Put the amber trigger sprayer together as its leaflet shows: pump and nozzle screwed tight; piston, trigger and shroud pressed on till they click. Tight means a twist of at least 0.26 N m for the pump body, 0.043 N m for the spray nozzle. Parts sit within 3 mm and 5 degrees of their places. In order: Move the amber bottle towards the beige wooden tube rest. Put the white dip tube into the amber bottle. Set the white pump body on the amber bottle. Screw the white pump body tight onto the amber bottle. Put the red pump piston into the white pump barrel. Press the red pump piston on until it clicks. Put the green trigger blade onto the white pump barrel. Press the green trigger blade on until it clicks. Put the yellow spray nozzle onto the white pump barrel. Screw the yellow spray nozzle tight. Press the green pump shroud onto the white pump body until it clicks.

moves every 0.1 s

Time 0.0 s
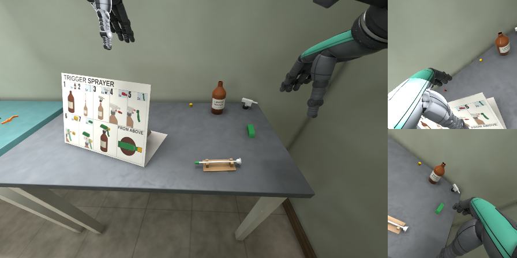C540 R560538320501600499508501600096t515488623i521606624m504606625r487607622l472604602e614494230 L453512353500600500492500400096t515512623i521394624m504394625r487393622l472396602e400513282

hold
R500497499 L500497499
R500490499e497487496 L500489498e505501505
R500481499501500500500e494474493 L500480498501500500500e508498508
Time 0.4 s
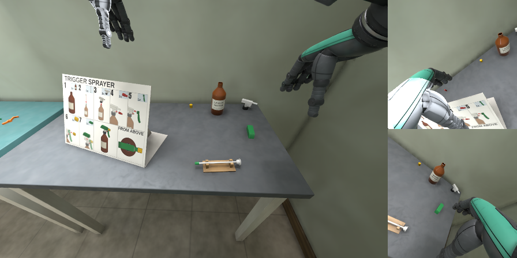C540 R560537320501600499508501600096t515488623i521606624m504606625r487607622l472604602e614494230 L453511353500600500492500400096t515512623i521394624m504394625r487393622l472396602e400515283

R499473498e493466492 L500474498e510491507
R499471498e493467494 L499472498e512487506
R500474499e495471496 L500474499e511485504
R501478501e496473497 L501478501e509485503
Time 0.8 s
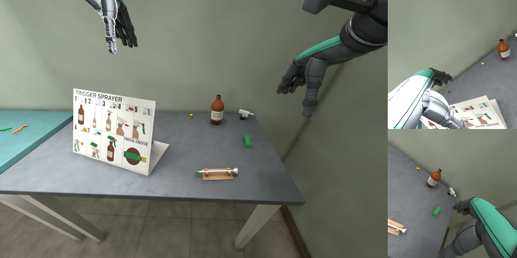C538 R561537324501600500508500600096t515488623i521606624m504606625r487607622l472604602e612492232 L454511357500600501492501400096t515512623i521394624m504394625r487393622l472396602e405521290

R501480501e496473497 L500480502e508485502
R500479501e496473497 L500480501e508485502
R500479500e497474498 L500480500e508485502
R500480500e497474499 L500481500e508486502
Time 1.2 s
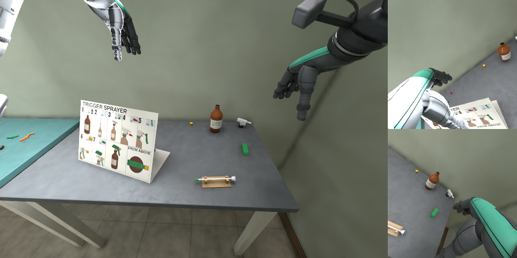C536 R561539328501600500508500600096t515488623i521606624m504606625r487607622l472604602e610492234 L454512361500600501492501400096t515512623i521394624m504394625r487393622l472396602e409525294

R500484501500500500500e497475500 L500485501499500500500e507489502
R500492501e498483501 L500493502e508497504
R500499501 L500499502e507504504
Le503505502
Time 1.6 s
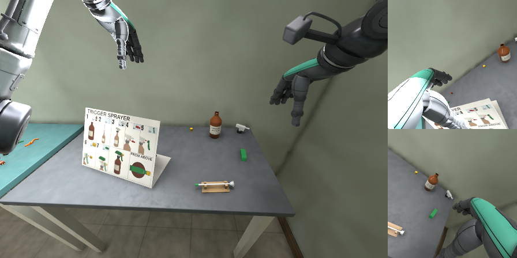C535 R561542330501600500508500600096t515488623i521606624m504606625r487607622l472604602e610490236 L454516363500600500492500400096t515512623i521394624m504394625r487393622l472396602e412530297

hold
hold
R500497499500500500500
hold
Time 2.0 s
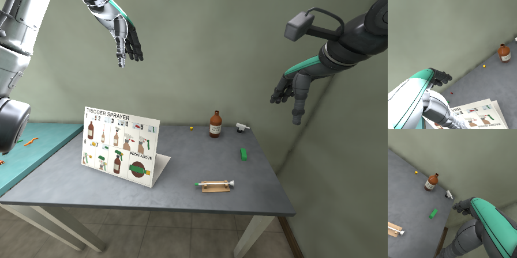C535 R561541330501600500508500600096t515488623i521606624m504606625r487607622l472604602e610490236 L454515363500600500492500400096t515512623i521394624m504394625r487393622l472396602e412529297

Li501500500r500511501l500502501
Li502500500m501500500r500542494l502524507
Li502500500m502500500r502563467l506554496
Lr503549448l507560468
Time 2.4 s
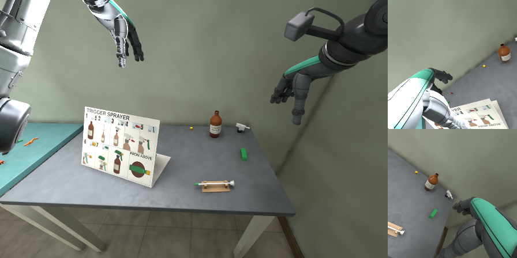C535 R561541330501600499508501600096t515488623i521606624m504606625r487607622l472604602e610490236 L454515363500600500492500400096t515512623i523395624m505394625r489452600l476440604e412529297

Ll504536455
Ll501509466
Lr500500496l500499488
Lr500499495l501500495
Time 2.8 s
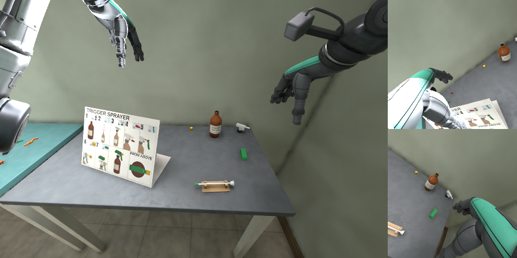C535 R561541330501600499508500600096t515488623i521606624m504606625r487607622l472604602e610490236 L454515363500600500492500400096t515512623i523394624m506394625r490461570l478462563e412529297

Ll501499497 B501499495
Ll500499497 B504497484
B509495468
B513493452
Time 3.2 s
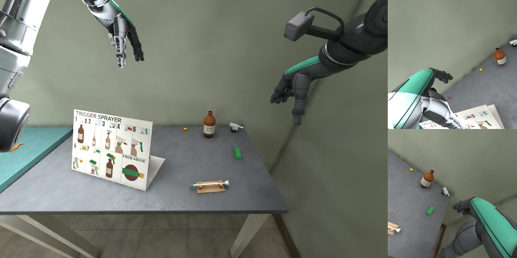C535 R561541330501600500508500600096t515488623i521606624m504606625r487607622l472604602e610490238 L454515363500600501492501400096t515512623i523394624m506394625r490460566l479461560e411529296

B516490440
B517488431
B519488427
B518488427
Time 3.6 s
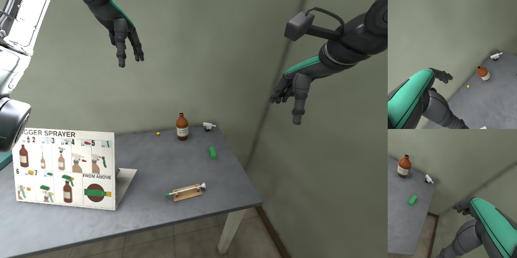C535 R561541330501600499508501600096t515488623i521606624m504606625r487607622l472604602e609490237 L454515363500600500492500400096t515512623i523394624m506394625r490460566l478461560e409529294

B517489432
B515490440
B513493452
B509495468
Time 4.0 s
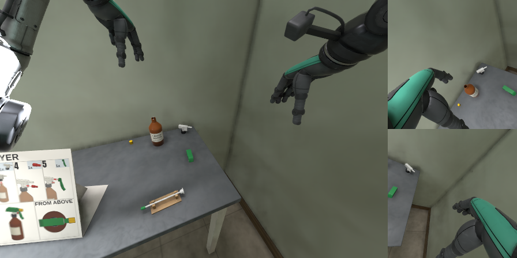C535 R561541330500600499508501600096t515488623i521606624m504606625r487607622l472604602e609490236 L454515363500600500492500400096t515512623i523394624m506394625r490460566l478461560e410529295

B504498484
hold
hold
hold
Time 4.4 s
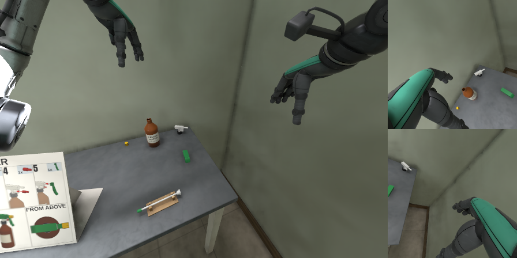C535 R561541330501600500508500600096t515488623i521606624m504606625r487607622l472604602e610490236 L454515363500600500492500400096t515512623i523394624m506394625r490460566l478461560e412529298

hold
hold
hold
hold
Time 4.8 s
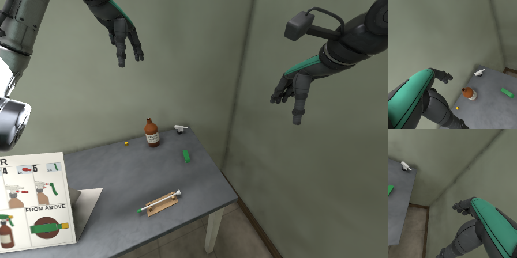C535 R561541330501600499508501600096t515488623i521606624m504606625r487607622l472604602e610490235 L454515363500600500492500400096t515512623i523394624m506394625r490460566l478461560e412529297

hold
L498506504500499500500t500498501i500505501m500502500e496499498
L496515511500497500500t500493501i500511501m500508500e492501496
L493526519500494500500t500489501i501514501m500512500e493509497
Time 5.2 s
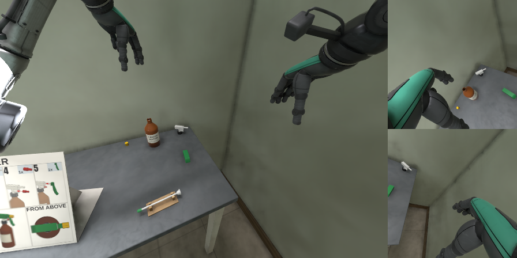C535 R561541330501600500508500600096t515488623i521606624m504606625r487607622l472604602e610490236 L453519366500600500495500400091t515507624i523404626m506399625r490460566l478461560e410529296

L492534525500492500500t500487501i501512500m500512500e496515499
L490539529500491500500t500488500i500511500m500512500e498517500
L489544531500491500500t500488500i500511500m500512500e500519501
L489543532501491500500t500488500i500509500m500512500e501517501
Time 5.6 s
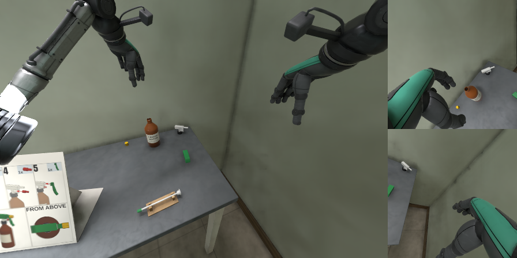C535 R561541330501600499508500600096t515488623i521606624m504606625r487607622l472604602e610490236 L449536378500600499507499400059t515491624i524419626m506416625r490460566l478461560e410535297

L490544532501491500500t500495500i500505500m500505500e503514502
L489544532501490500500t500497500i500503500m500505500e507515504
L489544532501490500500t500497500i500501500e512517506
L490544532501490500500
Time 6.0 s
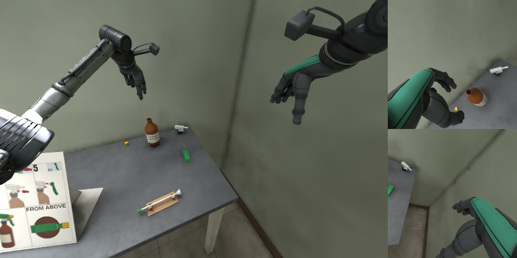C535 R561541330501600500508500600096t515488623i521606624m504606625r487607622l472604602e610490236 L445554391500600500521500402048t515486625i524423626m506422625r490460566l478461560e413541298

L490544532501491500500t500495499i500503499m500503499
L490542531501491500500t500499500i500500499m501500500
L491541528501492500500i500499500
L494537521501493500500
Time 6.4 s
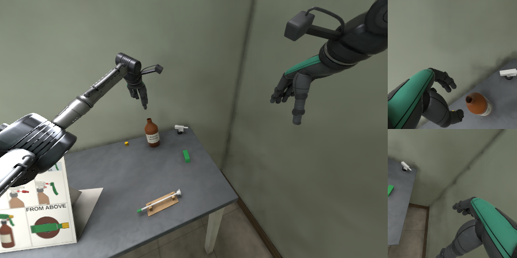C535 R561541330501600500508500600096t515488623i521606624m504606625r487607622l472604602e610490236 L441571403501600500532499405046t515484624i524423625m507423625r490460566l478461560e421545301

L496531514
L498522507501498500500
L499516502
L500508500
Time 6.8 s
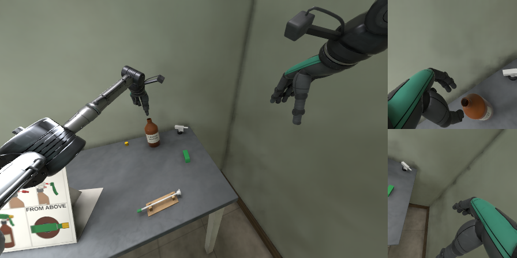C535 R561541330501600499508500600096t515488623i521606624m504606625r487607622l472604602e610490236 L440580406501600500535500406047t515484625i524422625m507422625r490460566l478461560e424548302

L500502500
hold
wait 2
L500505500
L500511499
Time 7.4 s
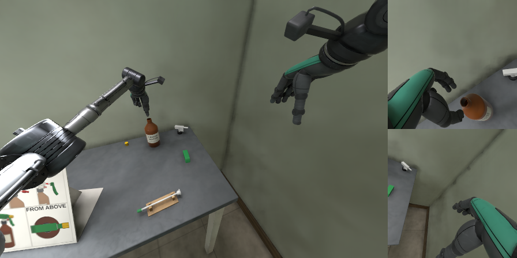C535 R561541330501600499508500600096t515488623i521606624m504606625r487607622l472604602e610490236 L440582406501600500535500406047t515484625i524422625m507422625r490460566l478461560e424549302

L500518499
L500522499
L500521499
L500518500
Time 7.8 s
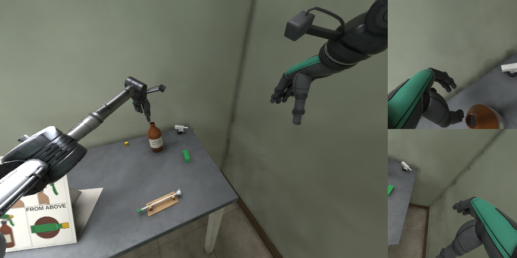C535 R561541330501600499508501600096t515488623i521606624m504606625r487607622l472604602e610490236 L440590405501600500535500406047t515484625i524422625m507422625r490460566l478461560e423553301

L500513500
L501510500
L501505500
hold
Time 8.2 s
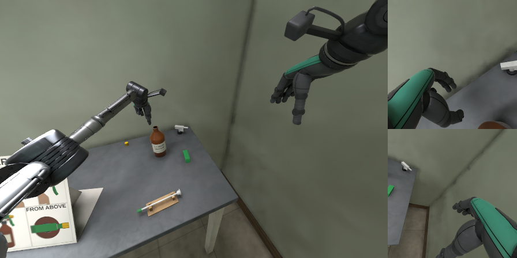C535 R561541330501600499508500600096t515488623i521606624m504606625r487607622l472604602e610490236 L440594406501600500535500406047t515484625i524422625m507422625r490460566l478461560e424555301

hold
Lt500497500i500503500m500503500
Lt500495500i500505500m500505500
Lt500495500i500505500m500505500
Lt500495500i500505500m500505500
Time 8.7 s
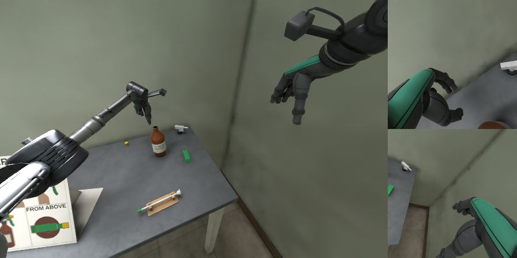C535 R561541330501600499508500600096t515488623i521606624m504606625r487607622l472604602e610490236 L440594406501600500535500406038t515480625i524427625m507427625r490460566l478461560e424555301

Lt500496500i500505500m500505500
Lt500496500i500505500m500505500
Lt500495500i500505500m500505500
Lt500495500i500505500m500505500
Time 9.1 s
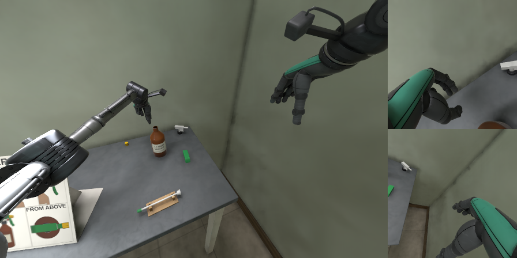C535 R561541330501600499508500600096t515488623i521606624m504606625r487607622l472604602e610490236 L440594406501600500535500406027t516475625i524433625m507433625r490460566l478461560e424555301

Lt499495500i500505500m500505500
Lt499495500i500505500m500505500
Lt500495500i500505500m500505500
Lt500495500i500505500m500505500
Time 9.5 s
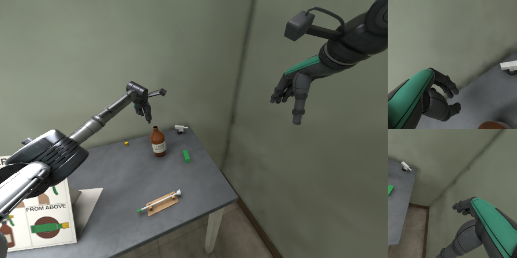C535 R561541330501600499508500600096t515488623i521606624m504606625r487607622l472604602e610490236 L440594406501600500535500406014t515469625i524440625m507440625r490460566l478461560e424555301

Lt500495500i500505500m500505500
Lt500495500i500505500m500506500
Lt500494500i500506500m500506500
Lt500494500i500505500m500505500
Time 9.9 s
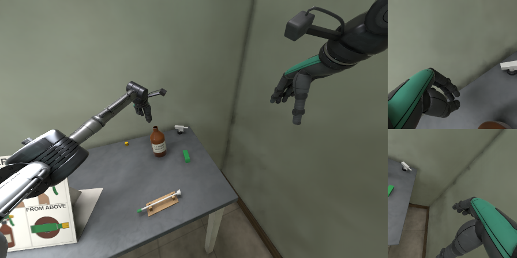C535 R561541330501600499508500600096t515488623i521606624m504606625r487607622l472604602e610490236 L440594406501600500535500406001t515462625i524446626m507447626r490460566l478461560e424555301

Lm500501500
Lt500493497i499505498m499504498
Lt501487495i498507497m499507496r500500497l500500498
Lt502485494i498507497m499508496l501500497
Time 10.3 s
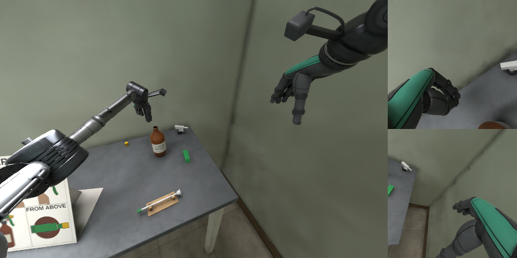C535 R561541330501600499508500600096t515488623i521606624m504606625r487607622l472604602e610490236 L440594406501600500535500406000t515457624i524450625m506450625r490460564l478461558e424555301

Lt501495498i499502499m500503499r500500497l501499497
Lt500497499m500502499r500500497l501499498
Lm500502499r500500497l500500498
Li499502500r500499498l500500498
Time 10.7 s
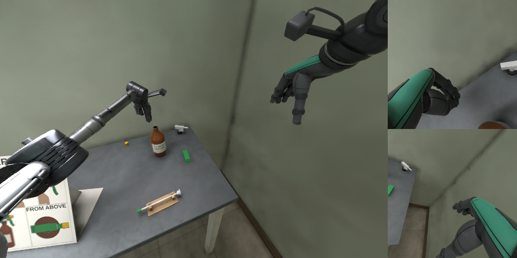C535 R561541330501600499508500600096t515488623i521606624m504606625r487607622l472604602e610490236 L440594406501600500535500406000t515458624i524450625m507450625r490460561l479460555e424555301

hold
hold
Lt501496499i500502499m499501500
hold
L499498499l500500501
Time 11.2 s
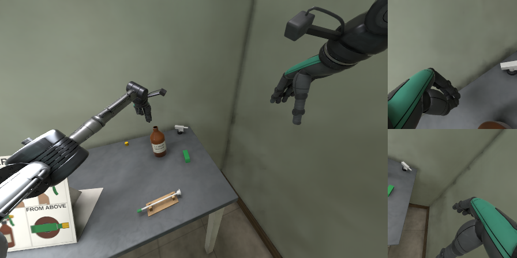C535 R561541330501600499508500600096t515488623i521606624m504606625r487607622l472604602e610490236 L440594406501600500535500406000t515458624i524450625m506449626r490459560l479460554e424555301

L500491499t500503500i500495501m501495500r500500502l500500502
L501482499500499500500t500516501i502484502m501486501r500500504
L504470498499495501500t500523500i502477500m500476500r500501504l500500502e505483505
L507463495498490501500t500521500i500480499r500500504l500500502e509478507
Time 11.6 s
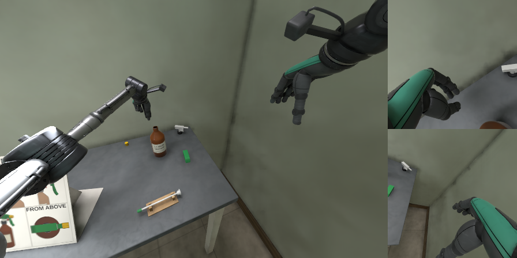C535 R561541330501600499508500600096t515488623i521606624m504606625r487607622l472604602e610490236 L441587405500600500538500407022t515472625i525435627m507435626r491460564l478460556e424552301

L510465486498483501500i498488498m500488499
L512475476499479502500l500500502
L513486469500477502500i499498500m500498500
L514496467501478501500l500501501
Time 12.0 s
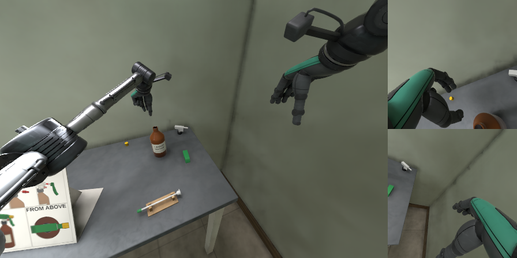C535 R561541330501600499508501600096t515488623i521606624m504606625r487607622l472604602e610490236 L445576397499600499561500421046t515484624i523423625m506423625r491459566l478460559e424548302

L516506471501482500500l501501501
L517512478501487499500
L515512485500491499500
L511510491499494499500
